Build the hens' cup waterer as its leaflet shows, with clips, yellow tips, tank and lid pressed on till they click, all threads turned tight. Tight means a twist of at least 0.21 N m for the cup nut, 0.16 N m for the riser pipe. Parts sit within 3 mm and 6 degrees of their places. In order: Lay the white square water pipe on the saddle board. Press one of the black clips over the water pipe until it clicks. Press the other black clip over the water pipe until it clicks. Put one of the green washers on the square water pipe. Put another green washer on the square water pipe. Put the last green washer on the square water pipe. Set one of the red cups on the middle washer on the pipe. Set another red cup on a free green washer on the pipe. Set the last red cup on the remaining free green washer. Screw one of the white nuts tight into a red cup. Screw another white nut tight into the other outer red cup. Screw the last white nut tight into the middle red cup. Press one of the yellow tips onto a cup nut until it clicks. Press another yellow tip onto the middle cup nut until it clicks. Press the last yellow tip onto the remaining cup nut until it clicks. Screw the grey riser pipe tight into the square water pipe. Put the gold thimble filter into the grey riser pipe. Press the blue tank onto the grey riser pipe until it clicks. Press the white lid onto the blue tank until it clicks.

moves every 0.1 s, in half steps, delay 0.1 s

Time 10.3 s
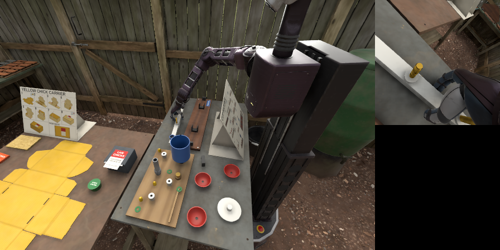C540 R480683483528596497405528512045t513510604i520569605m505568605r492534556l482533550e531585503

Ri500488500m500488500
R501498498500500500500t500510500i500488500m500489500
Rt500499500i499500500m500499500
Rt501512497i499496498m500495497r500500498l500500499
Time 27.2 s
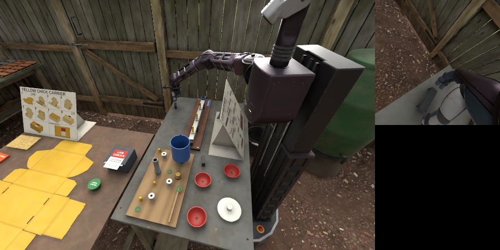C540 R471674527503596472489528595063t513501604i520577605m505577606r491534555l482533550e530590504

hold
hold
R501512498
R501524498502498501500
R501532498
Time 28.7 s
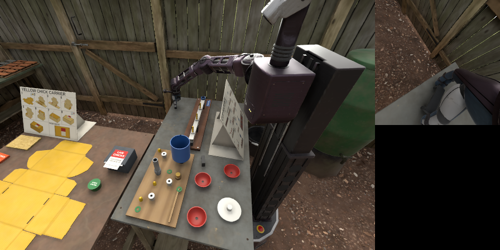C540 R471683527503596473488527595063t513501604i520577605m505577606r491534555l482533550e527596500

Rt500512500i500489500m500489499
Rt500504500i499501500m500500499
Rt501514499i499498500m500496498r500500498l500500498
Rt501522497i499493499m500491497l501500498
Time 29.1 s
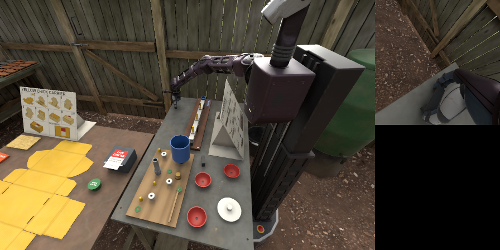C540 R471683527503596473488527595051t513507605i520570606m505570606r491534555l482533550e527596500

Rt501522497i499490499m500489498r500500497
Rt501523496i499487498m500486497l501501498
Ri499487499r500500498
Rr500500498l500500498
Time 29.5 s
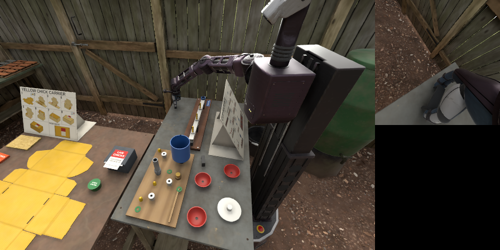C540 R471683527503596473488527595048t513509604i520570605m505570605r492534552l483533547e527596500

Rr500500498l500500498
hold
Rr500500498l500500498
R504488501500498500500
R509468505500492500500
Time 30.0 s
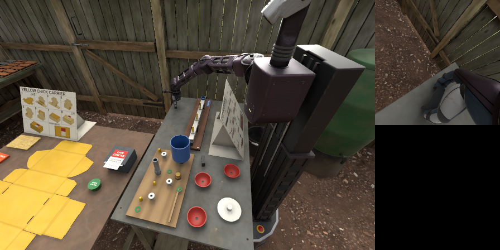C540 R471682527503596473488527595048t513509604i520570605m505570605r492534550l482533544e527596500

R525458517500480503500r500501498l500501499
R549464535501466506500
R568476550503456510500
R576486556506452515500
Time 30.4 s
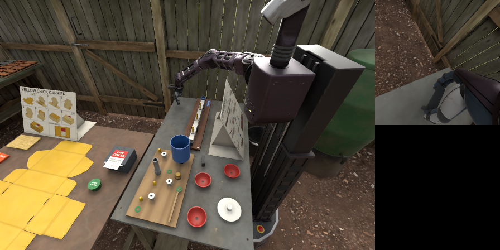C540 R478676533506597475471526592048t513509604i520570605m505570605r492535548l482534543e535590507

R587486547508452519500
R605480528510454520500
R610468491507456513500
R598456452504458501500
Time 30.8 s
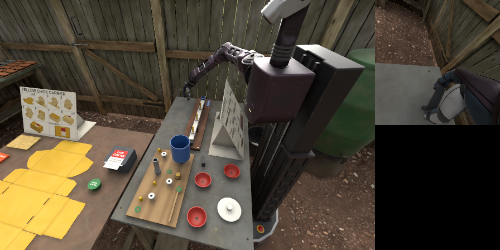C540 R496672541501598482439515578048t513509604i520570605m505570605r492535548l482534543e558584517

R579454427501454488500
R559460424501450483500e572478502
R545468429499450482500e552486497
R542474432499448484500
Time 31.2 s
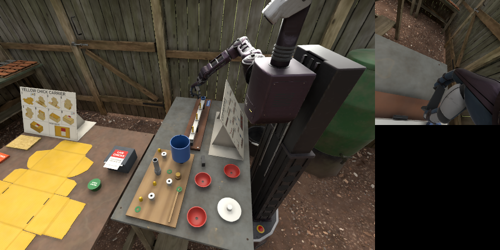C540 R512664529513598487418518554048t513509604i520570605m505570605r492535548l482534543e579577519

R540486438499452489500
R536500444498458493500
R525514458498470496500
R513524477498482496500
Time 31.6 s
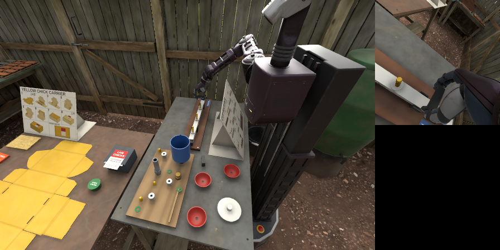C540 R520662517522597492406524526048t513509604i520570605m505570605r492535548l482534543e586574518

R503522492498490499500
R500512497
hold
hold
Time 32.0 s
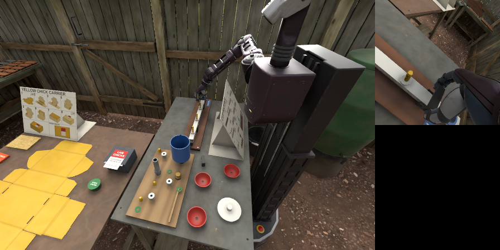C540 R521665516523597493405524520048t513509604i520570605m505570605r492535548l482534543e585574519

hold
hold
hold
R497500498
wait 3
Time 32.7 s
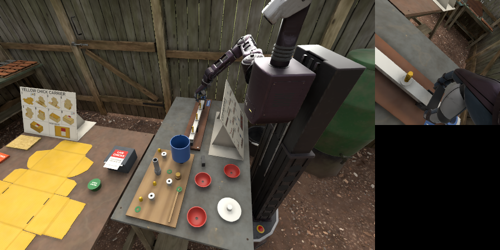C540 R521665516524597493405524520048t513509604i520570605m505570605r492535548l482534543e584574519

R500506497499500502500
R501512498498500503500
R501512498498498503500
R501508498
R501502498499500502500
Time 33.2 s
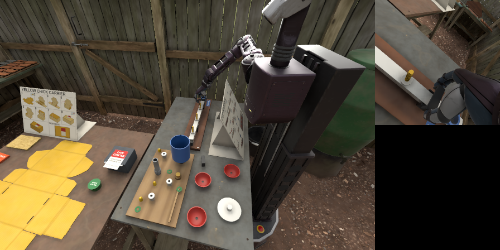C540 R521667516522597492405523519048t513509604i520570605m505570605r492535548l482534543e584575519

hold
hold
hold
R498500499t501523496i500488499m499487498r500501499l500501500
hold
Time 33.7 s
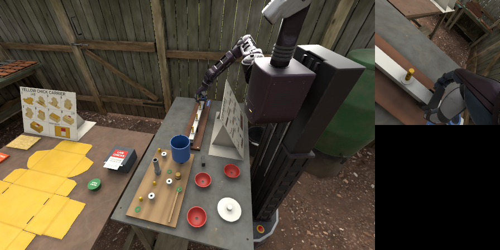C540 R521667516521597491404523519048t513509604i520570605m505570605r492535548l482534543e584574519

R498504496
R498508496
R500510497
R501512498
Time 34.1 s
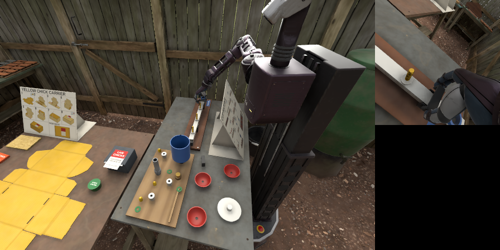C540 R521668516521597491404523519048t512509604i520570605m505570606r492536547l482535543e583575519

R501512498
R500510497
R500510497
R500512497
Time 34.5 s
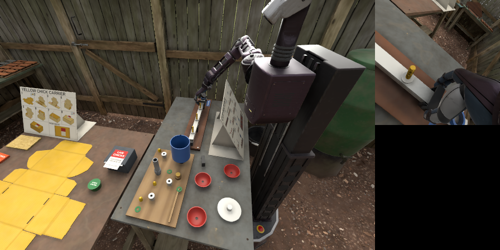C540 R521671516521597491404523519048t512509604i520570605m505570606r492536547l482535543e582576519

R500512497
R498512499
R498508499
R500504497
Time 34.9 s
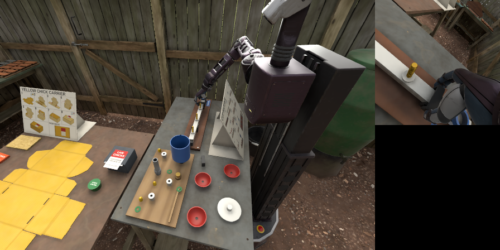C540 R521673516521597491404523519048t512509604i520570605m505570606r492536547l482535543e580576519

hold
hold
Rt501526495i499487499m500486498r500501500
Rt502527494m500485497
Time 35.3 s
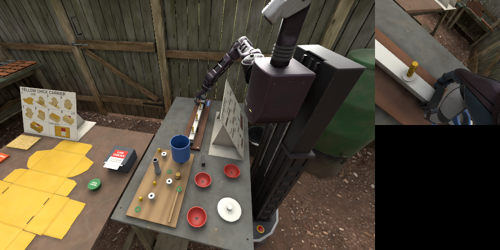C540 R521674516521597491404523519048t513509604i520570605m505570606r492536547l482535543e579577519

R500500497t502528494i499486498
R500504497
R500508497
R500510497
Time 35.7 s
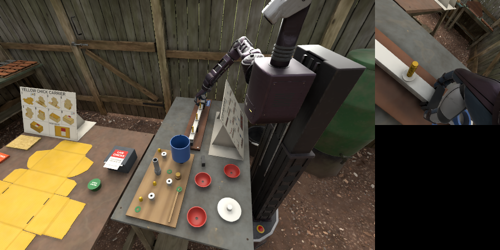C540 R521674516521597491404522519048t513509604i520570605m505570606r492536547l482535543e579577519

R500512497
R501516498
R501516498
hold
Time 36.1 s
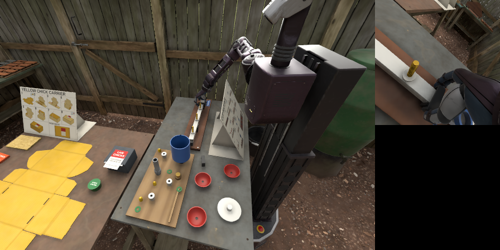C540 R521675516520597491404522519047t512508604i520568605m505568605r492536547l482535543e578577519

R501514498i499489499m500488498
hold
hold
R501506498t502523497i499491500m500490499
R500502497501500498500t500508500i500497500m500497500
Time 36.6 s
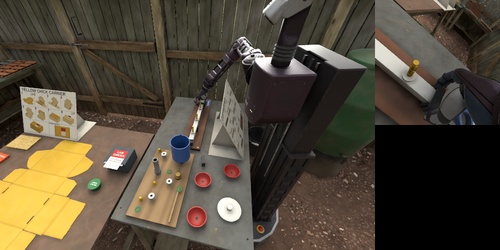C540 R521675516520598492404521519047t512508604i520568605m505568605r492536547l482535543e578577519

R500502497t500499500i500501500m500501500
R500502497500500500500t500497500i500503500m500503500
Rt500496500i500505500m500505500
Rt500494500i500509500m500509500r500498502l501498502
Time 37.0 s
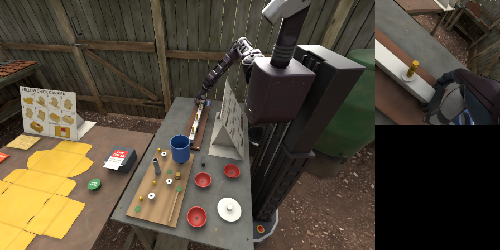C540 R521675516520598492404521519052t512505604i520570605m505570605r492536547l482535543e579577519

Rt500496500i500506500m500506500r500499502l500499502
R500500497t500499500r500498506l500499504
Rr500500504l500499503
R500498497r500499503
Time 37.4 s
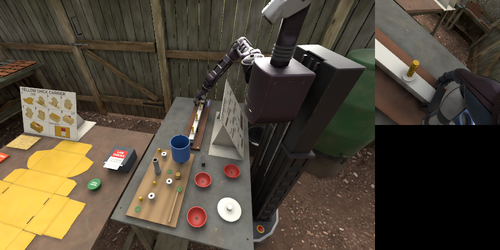C540 R521675516520598492404521519064t512500604i520577605m505577605r492535550l482534545e578577519

R500490497r500500502l500500501e503494500
R500480497l500500501e503484500
R500468497r500500502l500500501e500472500
R500460497r500500502l501500502e503464500
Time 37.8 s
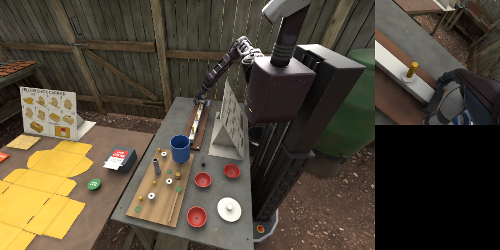C540 R521673516520598492404521519063t512501604i520577605m505577605r492534554l482533548e579576519

R500454497e506460499
R501456498e503462500
R500458500e500460500
R498462499e497462500
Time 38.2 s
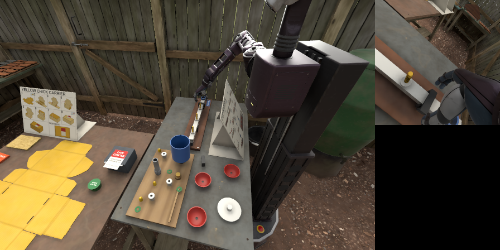C540 R521664516520598492404521519063t512501604i520577605m505577605r492534555l482533550e580568519

R500462497e497462500
R500460497e497460500
R500460497e497460500
R500460497e497460500
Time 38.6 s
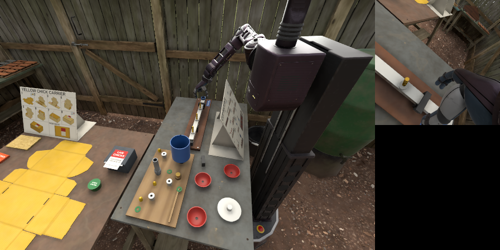C540 R521656516520598492404521519063t512501604i520577605m505577605r492534556l482533550e580560519

R500462497e497462500
R500462497e497462500
R500462497e497462500
R500460497e497462500
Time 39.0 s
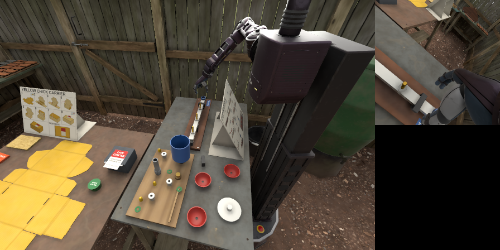C540 R521648516520598492404521519063t512501604i520577605m505577605r492534556l482533550e580552519

R500460497e497462500
R500462497e497462500
R500462497e497462500
R500460497e500462500
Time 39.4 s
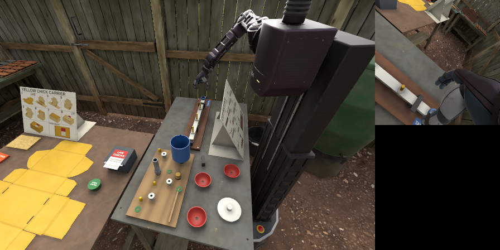C540 R521640516520598492404521519063t512501604i520577605m505577605r492534556l482533550e580544519

R500460497e500462500
R500462497e500464500
R500464497e497464500
R500464497e497464500
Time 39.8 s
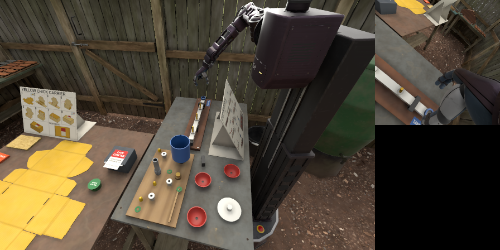C540 R521632516520598492404521519063t512501604i520577605m505577605r492534556l482533550e580536519

R500464497e497464500
R500464497e497464500
R500464497e497464500
R500466497e496466499
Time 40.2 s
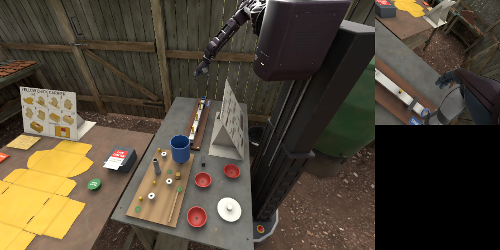C540 R521625516520598492404521519063t512501604i520577605m505577605r492534556l482533550e580528519

R500474497e492468501
R500484497e490478500
hold
hold
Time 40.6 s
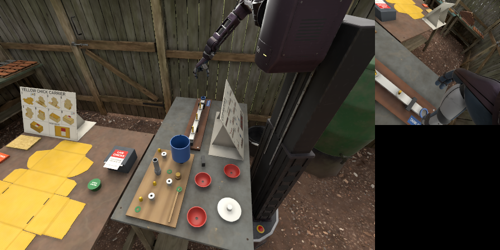C540 R521620516520598492404521519063t512501604i520577605m505577605r492534556l482533550e579522519

hold
hold
hold
B500502505
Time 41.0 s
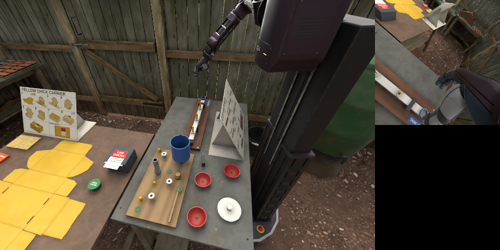C540 R521620516520598492404521519063t512501604i520577605m505577605r492534556l482533550e579522519

B500505515
B500509527
B500513538
B500517548
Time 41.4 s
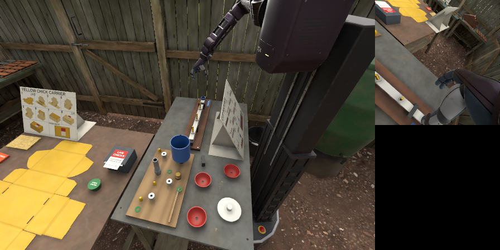C540 R515620509520598493403521514063t512501604i520577605m505577605r492534556l482533550e574522516

B500521557
B499523565
B499525571
B499526575
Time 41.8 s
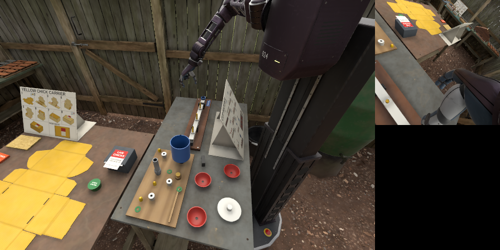C540 R498620484521598497402521496063t512501604i520577605m505577605r492534556l482533550e557522503

B499527578
B499528580
B499527578
B499527576
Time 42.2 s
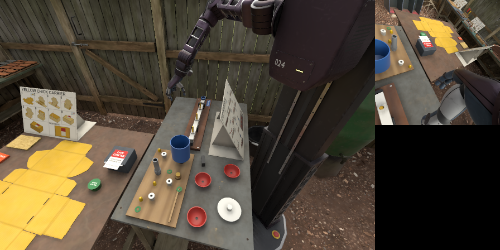C540 R483620448522598502406521474063t512501604i520577605m505577605r492534556l482533550e536522480

B499525572
B499523564
B499520558
B499517549
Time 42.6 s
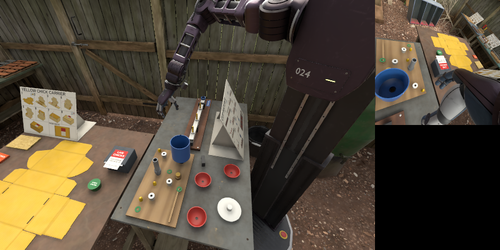C540 R478620414521598506413521455063t512501604i520577605m505577605r492534556l482533550e522522455

B500513538
B500510527
B500505516
hold
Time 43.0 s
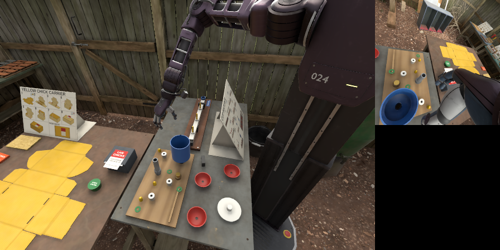C540 R478620396520598508418521446063t512501604i520577605m505577605r492534556l482533550e517522440

hold
hold
hold
hold
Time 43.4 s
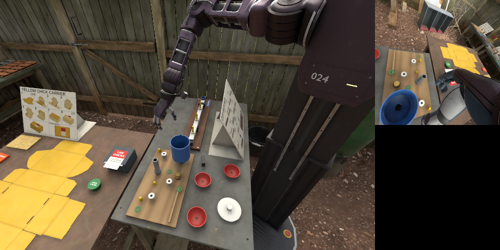C540 R477620396520598508419521446063t512501604i520577605m505577605r492534556l482533550e516522439

hold
hold
hold
R500476497500506500500
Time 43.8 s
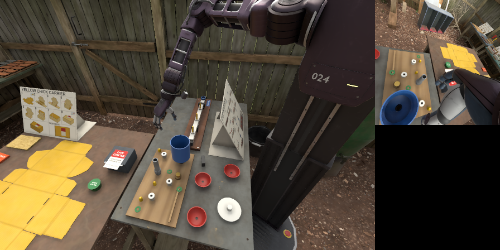C540 R478620396520598508419521446063t512501604i520577605m505577605r492534556l482533550e516522439

R495458494500514500500
R476472482498528499500
R465504470496538495500
R489534471499546489500
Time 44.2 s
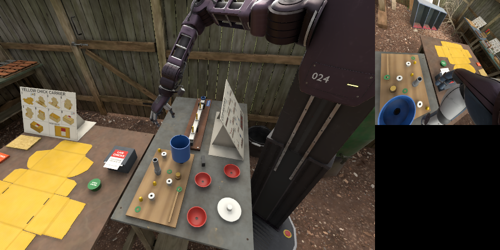C540 R475615394522598504412521458063t512501604i520577605m505577605r492534556l482533550e518521441

R531550483499550484500
R558544494501550483500
R567528501503550482500
R568520504506550482500
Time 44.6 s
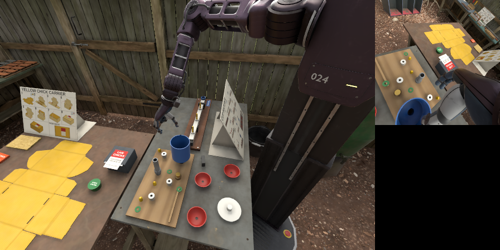C540 R481623391532594495406532489063t512501604i520577605m505577605r492534556l482533550e513524435

R565518504508552483500
R560516504511552486500
R557512501513550490500
R559514502516550492500
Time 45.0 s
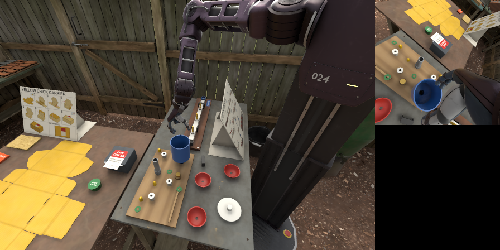C540 R494626392539591487412541526063t512501604i520577605m505577605r492534556l482533550e511525434

R556516503518550496500
R554522502520550500500
R552530502522550504500
R547538501521550509500
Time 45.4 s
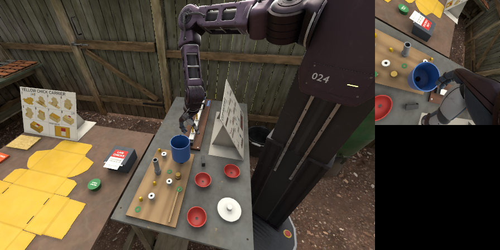C540 R505631393535592486428537559063t512501604i520577605m505577605r492534556l482533550e507528429

R543542500521548511500
R540550501519548515500
R536556500519548517500e485566438
R533564500520546520500
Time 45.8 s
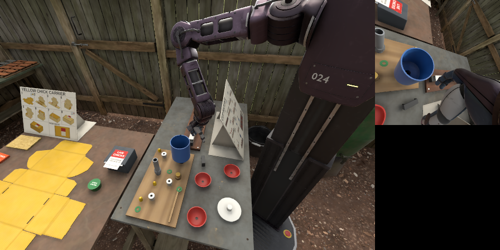C540 R513640394522597489451521585063t512501604i520577605m505577605r492534556l482533550e501538416

R530572500519546522500
R524586498516546522500
R520596497513544520500
R514594498510538513500
